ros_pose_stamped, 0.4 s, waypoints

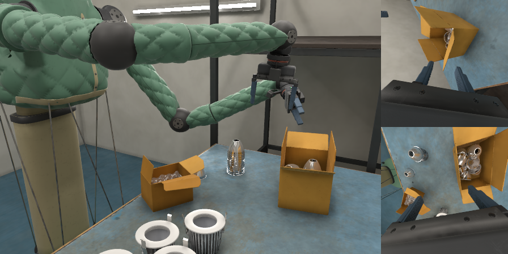R 876 156 325, -8 -3 -100, 97 20 -9, 110. L 919 391 224, 53 -67 -52, -13 54 -83, 53. Camera 1180 -817 562, -51 81 -30, 85 53 -2
right_pose: {position: {x: 0.8764, y: 0.1555, z: 0.3252}, orientation: {x: -0.630, y: -0.776, z: 0.037, w: 0.025}}
right_gripper: {position: 0.1100}
left_pose: {position: {x: 0.9189, y: 0.3908, z: 0.2241}, orientation: {x: -0.188, y: 0.852, z: -0.439, w: 0.215}}
left_gripper: {position: 0.0526}

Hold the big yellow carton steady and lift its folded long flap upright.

finished: true
